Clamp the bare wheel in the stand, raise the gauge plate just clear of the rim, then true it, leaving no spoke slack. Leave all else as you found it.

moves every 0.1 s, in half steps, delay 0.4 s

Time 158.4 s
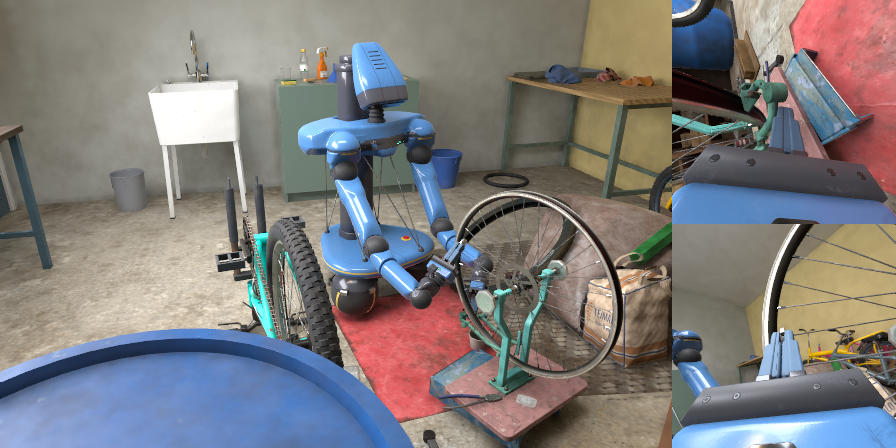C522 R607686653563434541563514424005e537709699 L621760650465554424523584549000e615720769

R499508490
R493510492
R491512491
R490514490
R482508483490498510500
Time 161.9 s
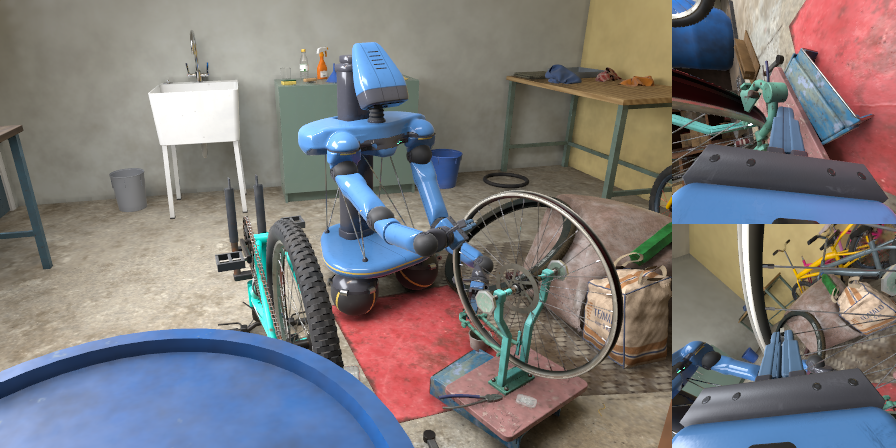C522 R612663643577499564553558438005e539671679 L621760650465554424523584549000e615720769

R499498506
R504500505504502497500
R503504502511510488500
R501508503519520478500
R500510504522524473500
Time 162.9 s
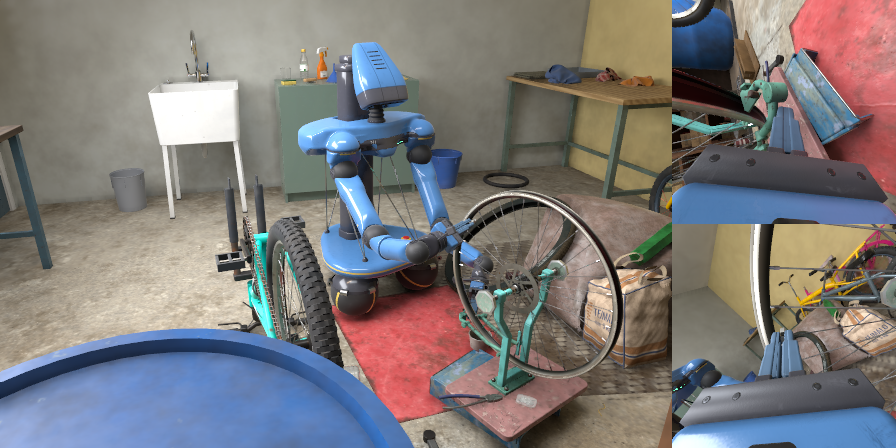C522 R611663645584474547553558438005e535698689 L621760650465554424523584549000e615720769

R503510506523524471500
R503508506521522475500
R502508501512514486500
R502508497503504495500
R504508493
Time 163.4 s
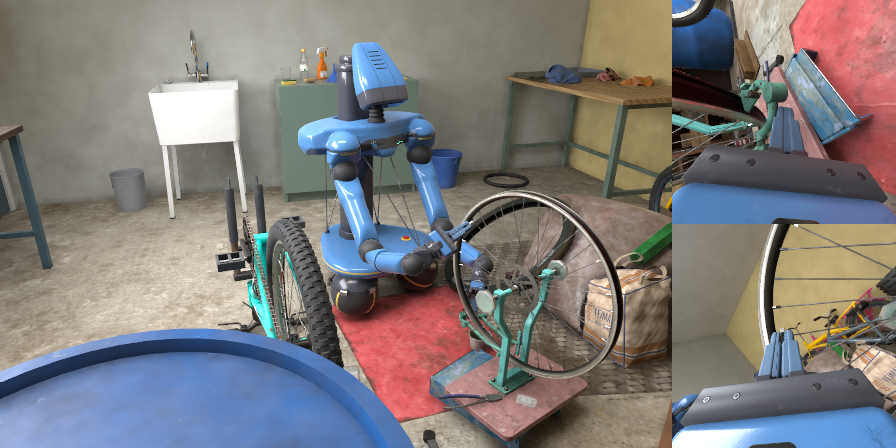C522 R611665646581444518553558438005e532718706 L621760650465554424523584549000e615720769

R503508490499498502500
R501504489488488514500
R500498491476476528500
R500494491472470535500
R500494491473468536500
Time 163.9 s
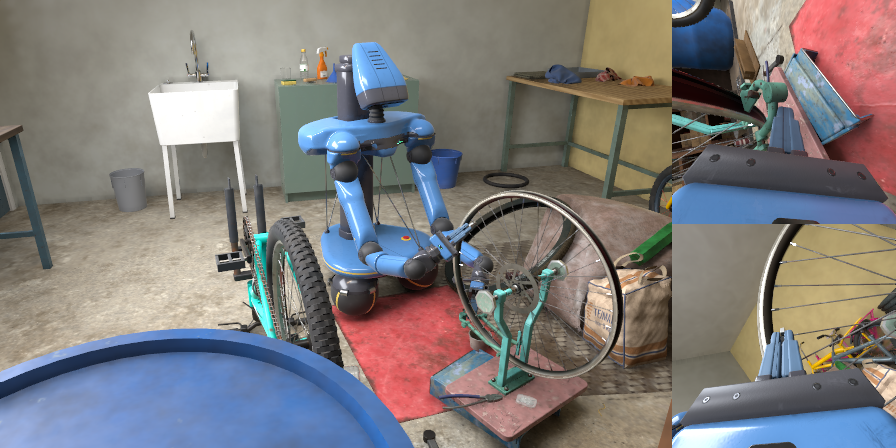C522 R612666646578439510553558438005e532720710 L621760650465554424523584549000e615720769

R502494492472468535500
R504494493472470535500
R506494494473472533500
R504494493474474531500
R500492500483480523500
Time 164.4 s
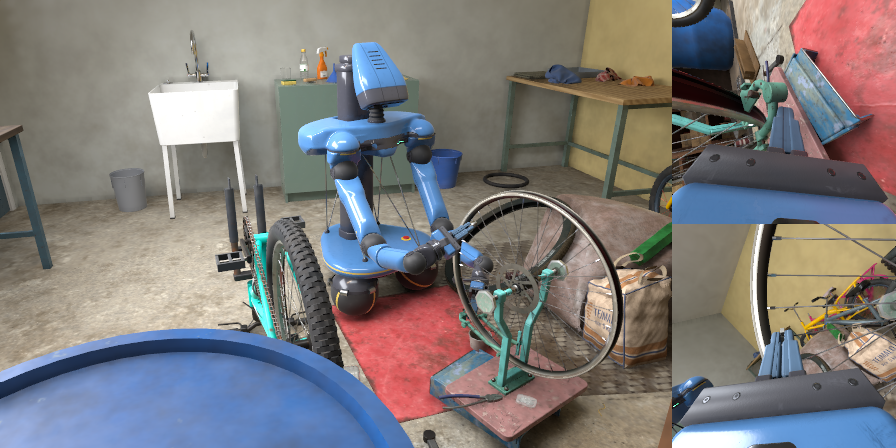C522 R612664644584470545554557438005e535699690 L621760650465554424523584549000e615720769

R494492506
R497498505499500502500
R503502504
R505504503508508490500
R502506501516518479500
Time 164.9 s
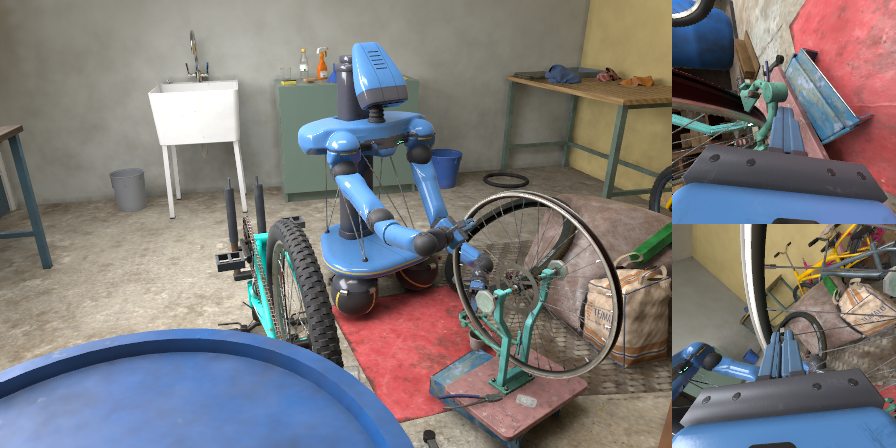C522 R612662644576499564553558438005e539674680 L621760650465554424523584549000e615720769

R501510503524524474500
R500510504524524472500
R500510504523524471500
R500508504523524471500
R501508507524524472500
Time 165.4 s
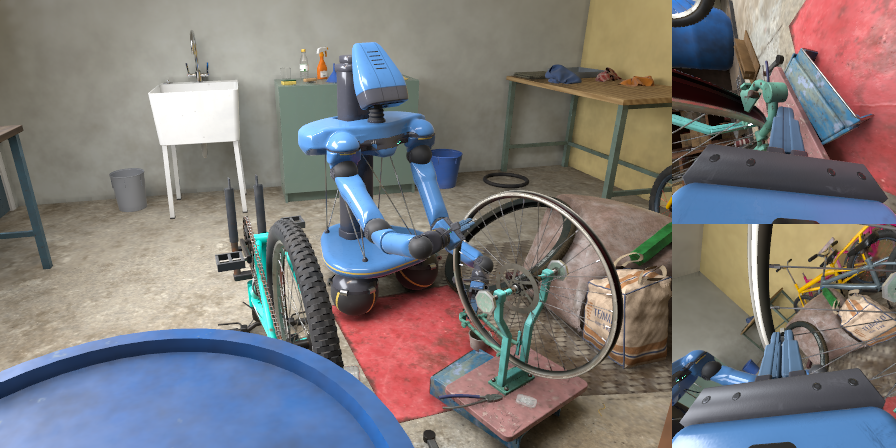C522 R612662645583483554552558437005e536691686 L621760650465554424523584549000e615720769

R501508507525524471500
R501508507524526470500
R503508506522524473500
R502508505515516481500
R503506504507506492500
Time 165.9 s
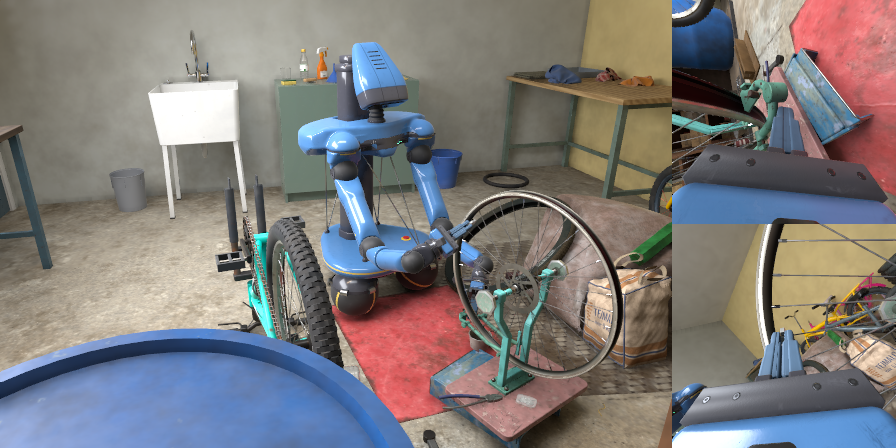C522 R611664646584452526553558438005e532713702 L621760650465554424523584549000e615720769

hold
R503502499
hold
hold
R502506497
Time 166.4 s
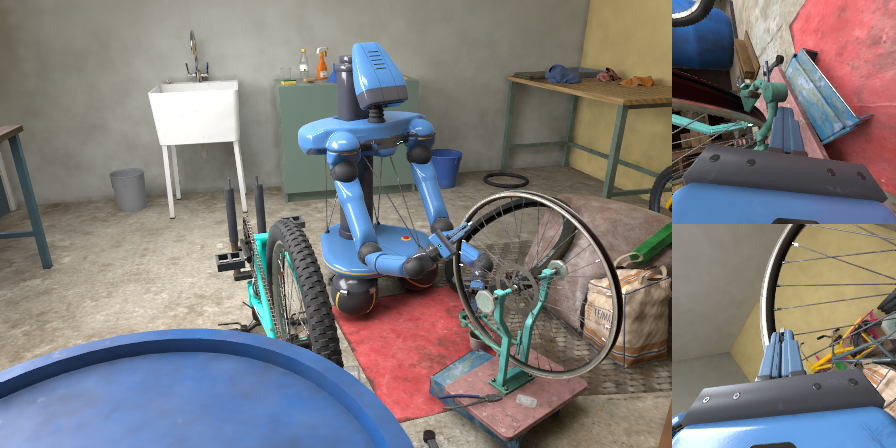C522 R611665647578438509553558438005e532721711 L621760650465554424523584549000e615720769

R503508495
R502510492
R502508492499498502500
R500502491488488514500
R500496491476476528500
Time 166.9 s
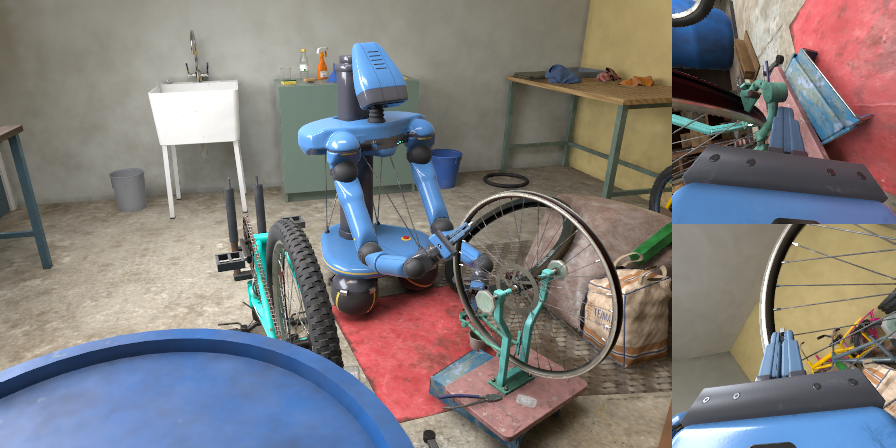C522 R611666646578438510553558438005e532721710 L621760650465554424523584549000e615720769

R500494491472470535500
R501494489473468536500
R502494492473468536500
R504494493472470535500
R506494494473472533500
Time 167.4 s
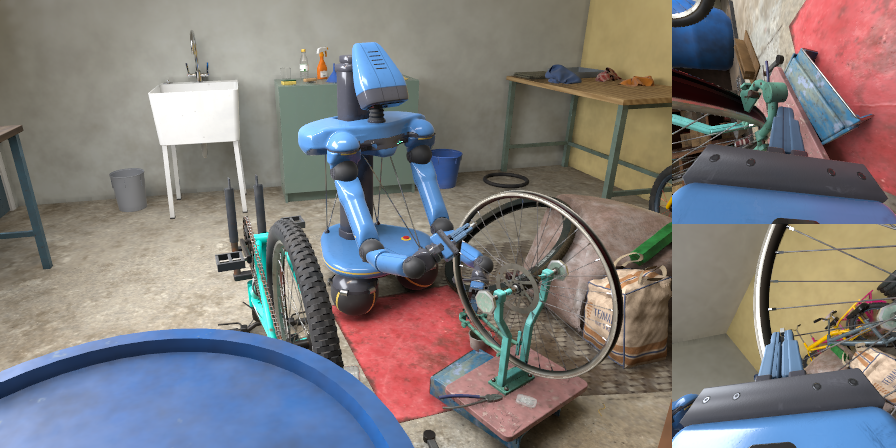C522 R612665644584455531553557438005e533710698 L621760650465554424523584549000e615720769

R504494493474472531500
R498494499483482523500
R494492506492494510500
R497500505
R504500505
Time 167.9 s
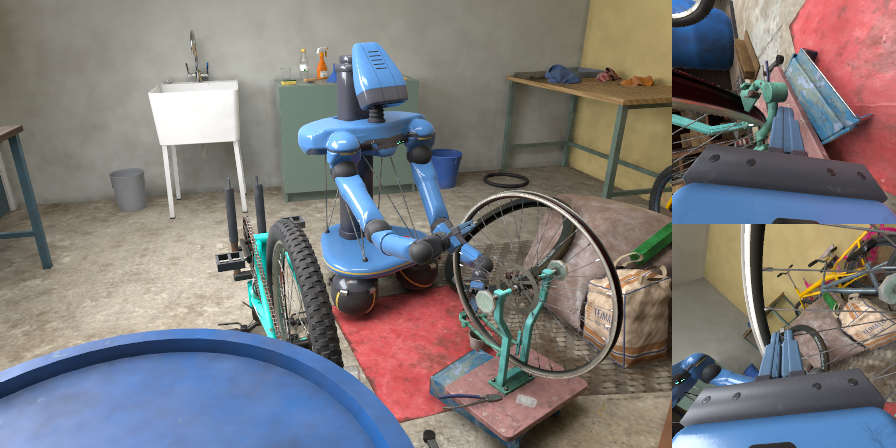C522 R613663643579494562553558438005e538677680 L621760650465554424523584549000e615720769

R505504503509506491500
R502506501518518480500
R501510503522524473500
R500510504524524470500
R500508504525524471500
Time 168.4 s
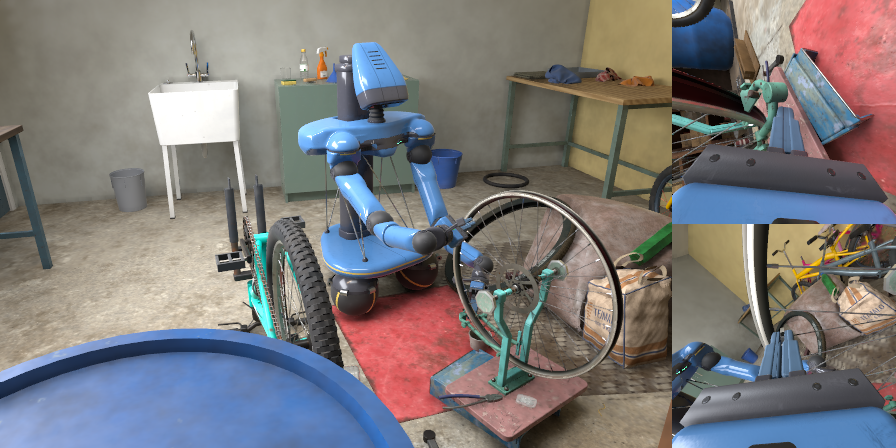C522 R612662644578496562552558437005e538679681 L621760650465554424523584549000e615720769

R499508506524524472500
R501508507523526471500
R502508505523526471500
R503510506523524471500
R503510506523524471500
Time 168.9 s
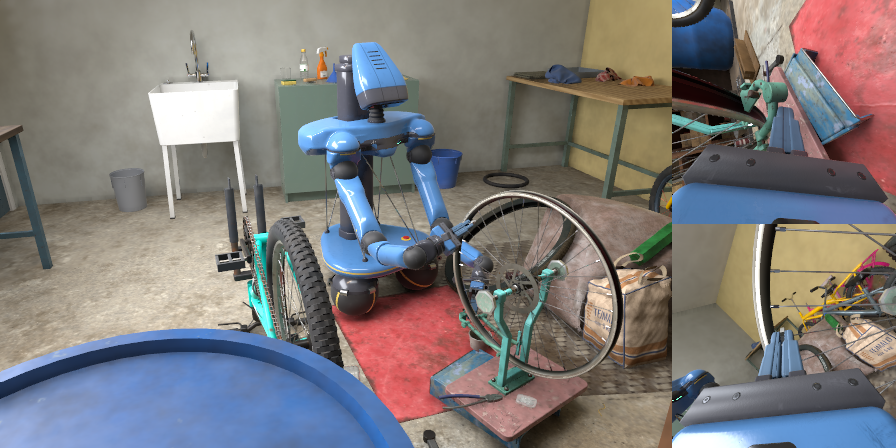C522 R611664645585464538553558438005e533705694 L621760650465554424523584549000e615720769

R503510504517516482500
R501508498507506492500
R503506495
R503510490
R501506489491492511500
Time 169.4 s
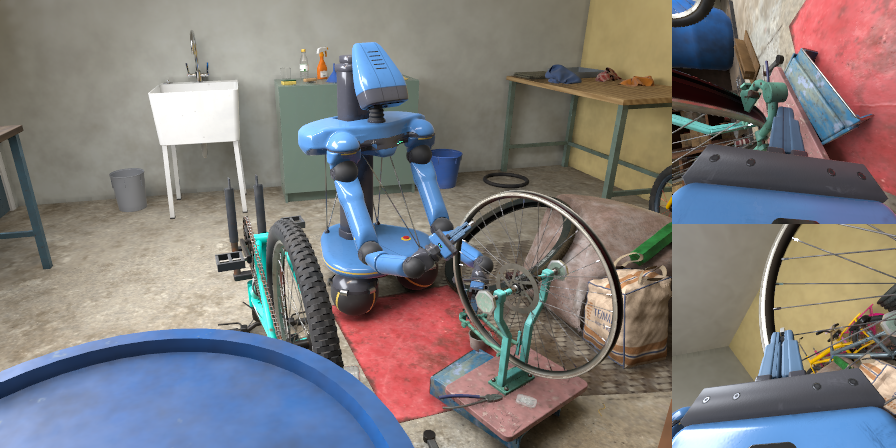C522 R611665647579439510553558438005e532721710 L621760650465554424523584549000e615720769

R500498491479478525500
R500494491474470534500
R500494491473468536500
R502494492472470535500
R502494492472470535500
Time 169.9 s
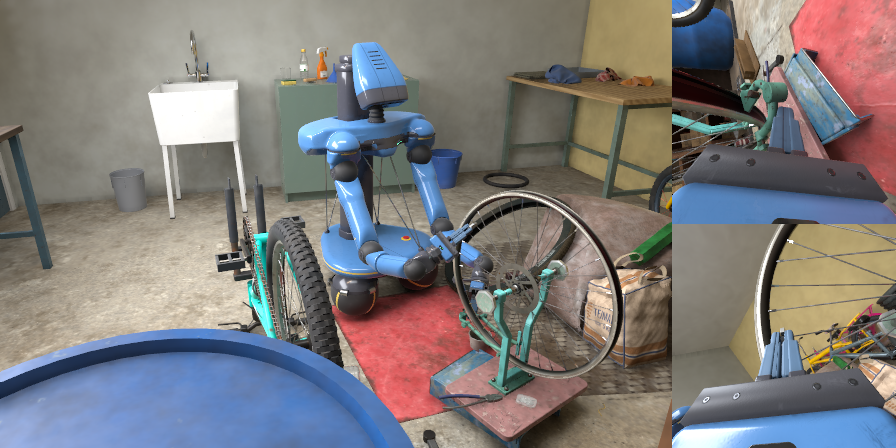C522 R612666645582446521553557438005e533715704 L621760650465554424523584549000e615720769

R504494493472470535500
R506494494474472531500
R501494498479478525500
R496494503
R497496505498498503500
